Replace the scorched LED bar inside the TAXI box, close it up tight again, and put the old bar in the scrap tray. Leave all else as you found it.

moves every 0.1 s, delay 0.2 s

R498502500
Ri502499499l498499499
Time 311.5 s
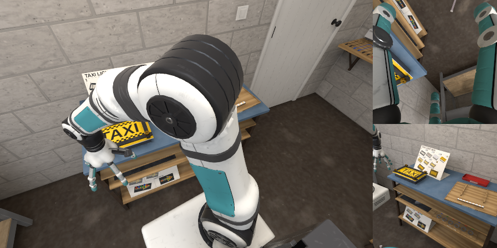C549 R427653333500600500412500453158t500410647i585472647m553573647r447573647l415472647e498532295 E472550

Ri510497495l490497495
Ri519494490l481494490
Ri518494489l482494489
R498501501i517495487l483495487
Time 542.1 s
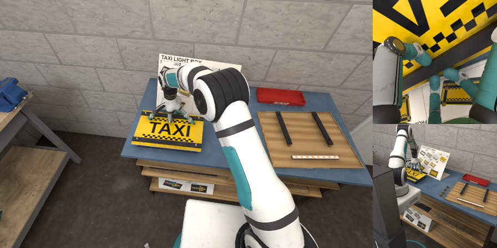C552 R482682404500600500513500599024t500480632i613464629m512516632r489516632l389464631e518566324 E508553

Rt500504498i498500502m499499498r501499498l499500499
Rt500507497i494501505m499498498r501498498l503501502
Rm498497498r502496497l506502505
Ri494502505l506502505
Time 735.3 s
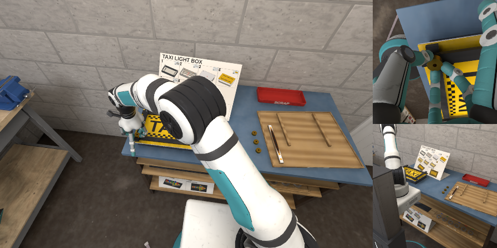C552 R442674371501600500599499513020t500482646i590471645m510515646r490515646l400468640e502559307 E508553

R501498499500552500500
R501498499500539500500t500514492r506489494l501500500
R501498499500518500500
hold
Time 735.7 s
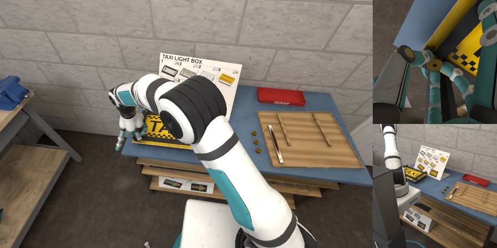C552 R442674371500600500584500446020t500482646i590471645m510515646r490515646l400468640e503559307 E508553

Rl504501502
R501498499501500500500l506502503
hold
Rt500510495m495492496r504492496
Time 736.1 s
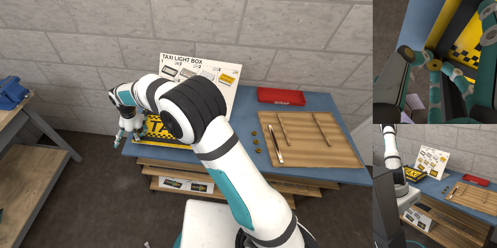C552 R442674371500600500582500443020t500482646i590471645m510515646r489515646l404469642e503559307 E508553

R501498499500498500500t500503499m499498499r501498499l498499499
R501497499500492500500t500499500m500501500r500501500l496499498
R501498499500473500500
R501498499500456500500t500500499m501500499r500501499
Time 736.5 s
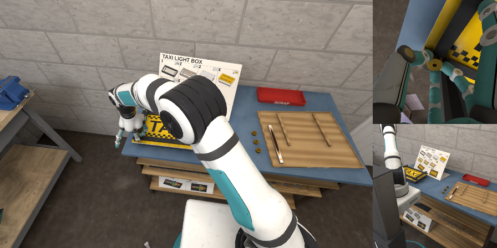C552 R442674371500600500585500447023t500481647i590471645m510516647r488516647l405469642e503558307 E508553

R500499499500448500500t500499499m501500499
R500499498500447500500t500498500m502502500r498502500
R501499498500446500500t500497500r498502500
R501499499500446500500t500498500r499502500
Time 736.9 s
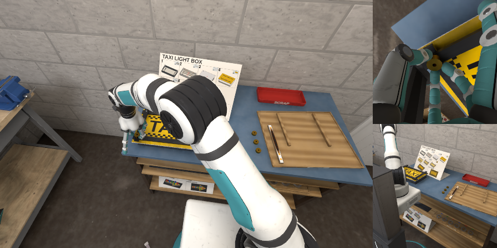C552 R442674371500600500599500515026t500479646i590471645m512517646r488517646l403469641e502558307 E508553

R501499499500447500500i509497495m501501500r500501500l494498496
R501499499500447500500t500499500i513496492l489496492
R501498499500447500500i513496492m501500500l488496491
R501499499500447499500i512496492l491497493
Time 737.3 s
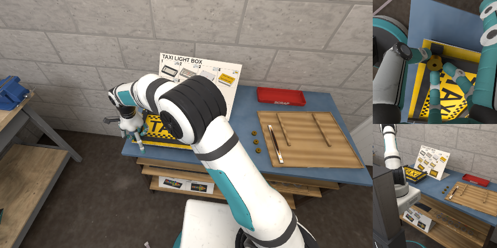C552 R442674371500600500558500581030t500477646i597469641m513519646r487519646l398467638e502558307 E508553

R501499499500446499500i509497493m501500500l494498495
R501499498500446500500i507498494
R501498499500447500500i505498496
R501498499500447500500
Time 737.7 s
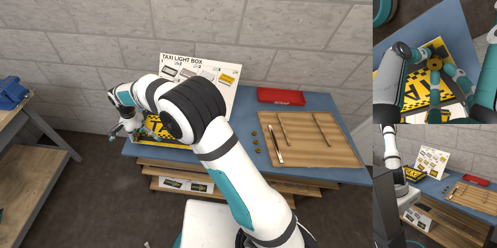C552 R442674371500600500483500599031t500477646i609465632m514519646r487519646l388464630e502558307 E508553

R501499499500447500500l499500499
R501499499500447500500
R501499499500446500500
R501499499500446500500
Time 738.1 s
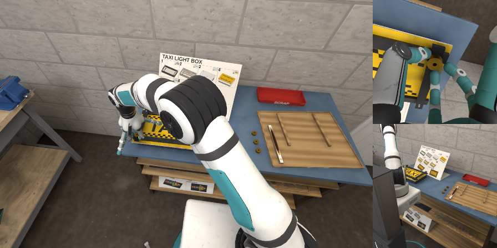C552 R442674371500600500418500557031t500477646i613463629m514519646r487519646l388464630e502558307 E508553

R501499499500447499500
R501499499500447499500
R500499498500447500500
R501498498500447500500
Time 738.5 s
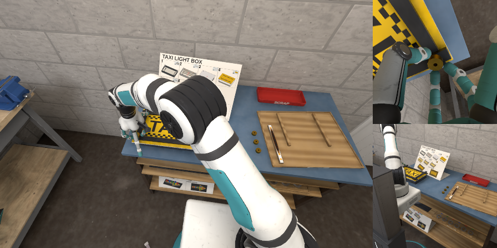C552 R442674371501600500402501482031t500477646i613463629m514519646r487519646l387464629e502559307 E508553

R501498499500447500500
R501499499500446500500
R501499499500446500500
R501499499500447500500
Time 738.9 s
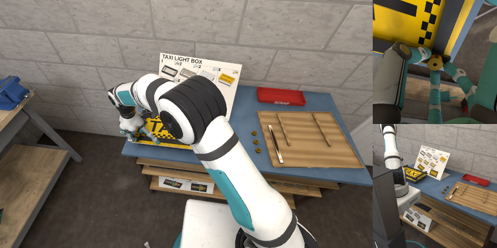C552 R442674371500600500444500417031t500477646i613463629m514519646r487519646l387464629e502559307 E508553

R501498499500447500500
R501499499500447500500
R501499499500447500500
R501499498500462500500
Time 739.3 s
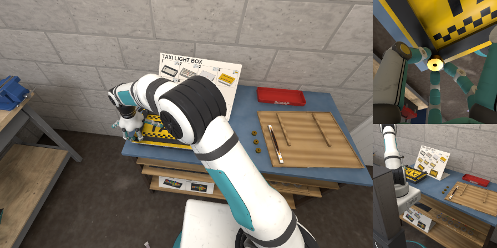C552 R442674371500600500520500402031t500477646i613463629m514519646r487519646l387464629e502559307 E508553

R501498498500484500500
hold
hold
hold
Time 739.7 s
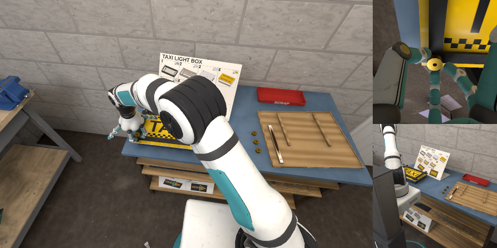C552 R442673371501600500551500414031t500477646i613463629m514519646r487519646l387464629e502558307 E508553

R501499499500501500500t500504500m498497500r502497500
R501499499500502500500m497497500
R501499499500504500500t500504500m497497500r502496500
R501499499500510500500t500504500m497496500r502496500
R501499499500518500500t500502499m499499499r501499499
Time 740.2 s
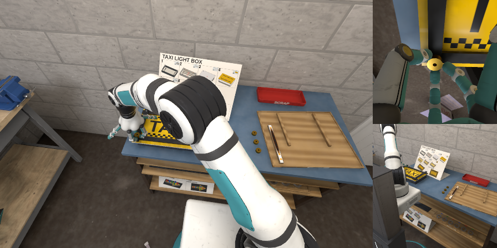C552 R442674371501600500548500412024t500480646i613463629m512516647r488517646l387464629e502559307 E508553

R501499499501532500500t500507496i497501503m496495497r503495497l504501503
R501499499501545500500t500512493i494502505m493491494r506491494l506502505
R501499499500551501500t500513492i494502505m492490493r507489493l506502505
R501499499500552501500t500513493i494502505l506502505
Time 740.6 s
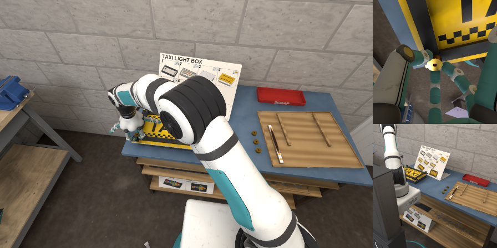C552 R442674371501600500506500400021t500482646i610464632m511515646r489516646l391465632e502559307 E508553

R501498499500552500500i494502505l506502505
R500498499500552500500i494502505m493490494l506502504
R500498499501552500500i494502504l506502504
R501498499501552500500t500513493l507502504
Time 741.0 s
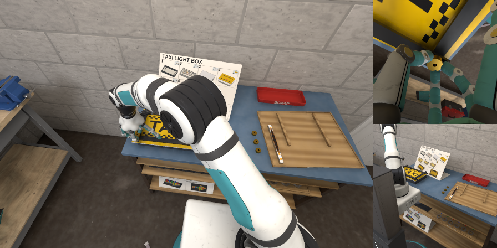C552 R442674371500600500434500425020t500482646i603466638m511515646r490515645l398467638e502559307 E508553

R501498499500552500500i497501502l507502504
R501498500500552500500i495502503l507502504
R501498499500552500500m492491494r505489494l506502503
R501498499500552500500i497501502l505502503
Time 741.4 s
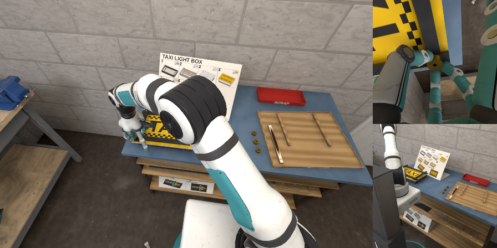C552 R442674371501600500400501492020t500482646i598468641m511514646r490515645l406469642e502559307 E508553

R501498499500552500500i497501501
R501498499501552500500
R501498499501552500500
R501498499500552501500i497501501l501500500
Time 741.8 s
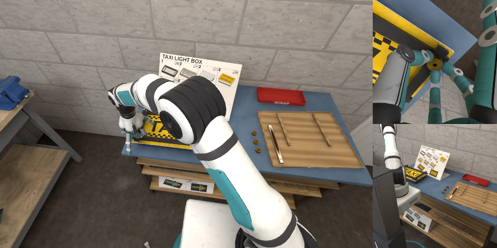C552 R442674371501600500423501563020t500482646i592470644m511515646r490515645l410471645e502559307 E508553

R501499499500553501500
R501498499501553500500
R501498499500552500500
R501498499500552500500
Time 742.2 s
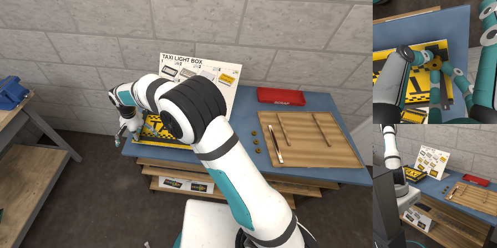C552 R442674371500600500490500599020t500482646i590471644m510515646r489515645l411471645e502559307 E508553

R501498499500552500500
R501499499501552500500
R501498499501552500500
R501498499500552500500
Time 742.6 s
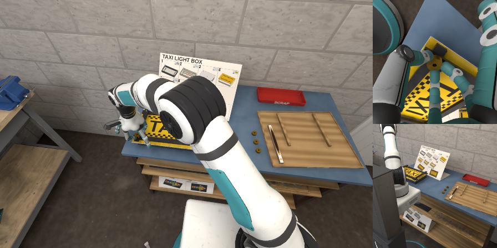C552 R442674371500600500562500579020t500482646i590471645m510515646r489515646l411471645e502559307 E508553

R501499499500552500500
R501498499501552500500
R501498499501552500500
R501498499500552501500
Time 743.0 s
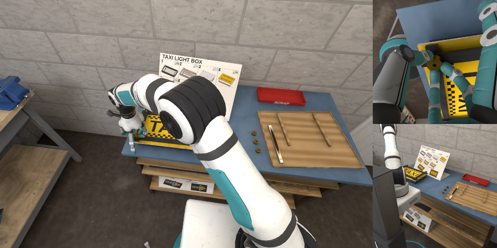C552 R442674371501600500599499513020t500482646i590471645m510515646r489515646l411471645e502559307 E508553

R501498499500552501500
R501498499501539500500
R501498499501518499500
R500498499500504500500
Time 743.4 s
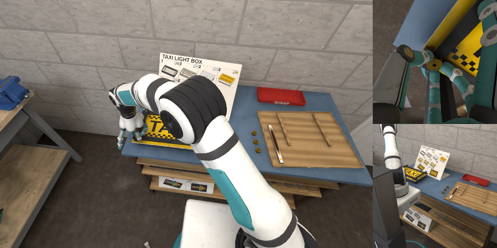C552 R442674371500600500584500446020t500482646i590471645m510515646r489515646l411471645e502559307 E508553

hold
Rm494490494r507490494
R501498499500499500500t500506497m497495497r503495497
R501498499500497500500t500499500m500500501r500499500
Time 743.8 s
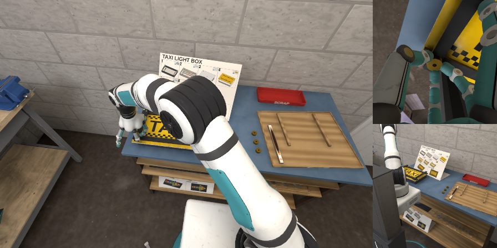C552 R442674371500600500582500443020t500482646i590471645m510515646r489515646l411471645e502559307 E508553

R501498499500483500500m500501500r499500500
R501498499500463500500r500501500
R501498499500451500500t500500499m501500499r500501499
R501499498500447500500t500499499m502500499r500501499
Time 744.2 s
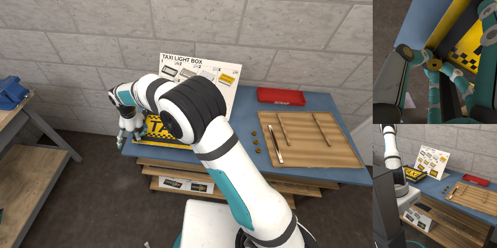C552 R442674371500600500595500468024t500480646i590471645m510517647r487516646l411471645e502559307 E508553

R501499498500446500500t500498500m502501500r500502500
R501499499500446500500t500498500m501501500r500501500
R501499499500447500500
R501499499500447500500t500499500i511497494m501501500r499501500l489496494
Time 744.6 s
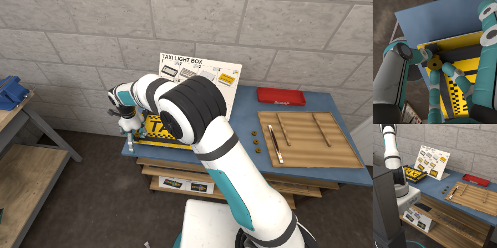C552 R442674371500600500590499545027t500479646i590471645m512517646r487518646l411471645e502559307 E508553

R501499499500447500500t500499501i513496492l487496492
R501498499500446500500t500499501i513496492m502501501r499501501l484495490
R501499499500446500500i511496492l486495490
R501499499500447500500i508497494l490496492
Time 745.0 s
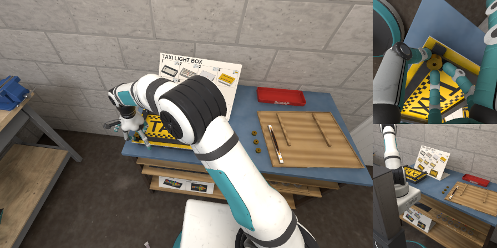C552 R442674371500600500531499595029t500477646i601467638m513518646r487518646l399467638e502558307 E508553

R501499499500447500500i507498495l494498495
R501498499500447500500i505498496
R501499499500446499500i503499497l498500498
R501499499500446499500l499500499
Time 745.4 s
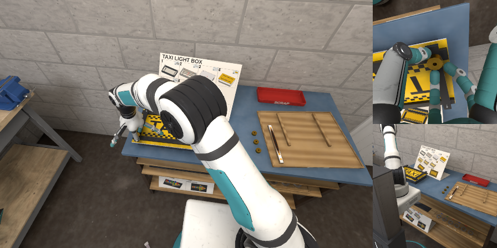C552 R442674371500600500455500589031t500477647i612464630m514519647r486519647l388464630e503558307 E508553

R500499498500447500500i502499498
R501498498500447500500i502499498
R501498499500447500500i504499496
R501499499500446500500i502500498
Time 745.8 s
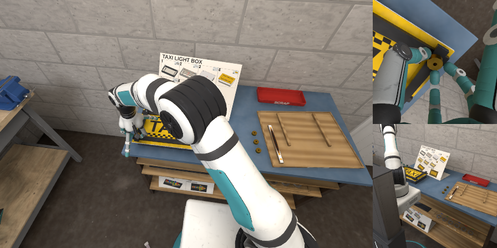C552 R442674371500600500405500530031t500477647i611464631m514519647r486519647l388464629e503558307 E508553

R501499499500446500500i501500499
R501499499500447500500
R501499499500447500500
R501499499500447499500
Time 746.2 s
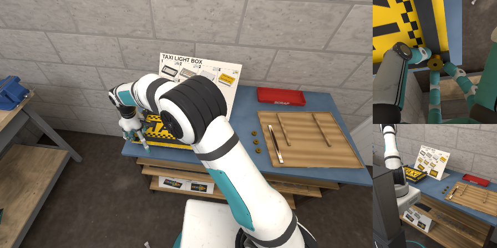C552 R442674371500600500412500453031t500477647i613463629m514519647r486519647l388464629e503558307 E508553

R501498499500447500500
R500498498500446500500
R501499498500446500500
R501499499500447500500
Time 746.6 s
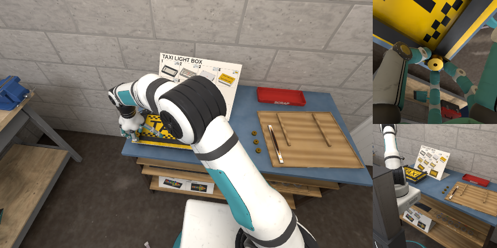C552 R442674371500600500472500404031t500477647i613463629m514519647r486519647l388464629e502559307 E508553

R501499499500447500500
R501499499500453500500
R501499499500473500500
R501498499500491500500
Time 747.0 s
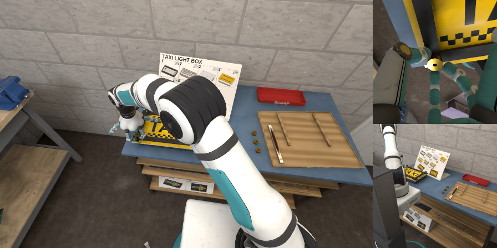C552 R442674371501600500545500411031t500477647i613463629m514519647r486519647l388464629e502559307 E508553

hold
hold
Rt500502500m498498500r502498500
R501499499500502501500t500505500m497496500r503496500
R501499498500503501500t500505500m496496500r503496500
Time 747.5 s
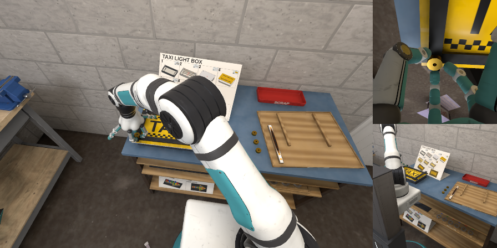C552 R442674371501600500552500415030t500477647i613463629m514518647r486519647l388464629e502559307 E508553

R501499498500504500500t500505500m497496500r503496500
R500499499500509500500t500503498i499500501m498497498r502497498l501500501
R500499499500518500500t500509494i494502505m495493495r505493495l503501503
R501499499501532500500t500514491m491489492r507489492l506502505
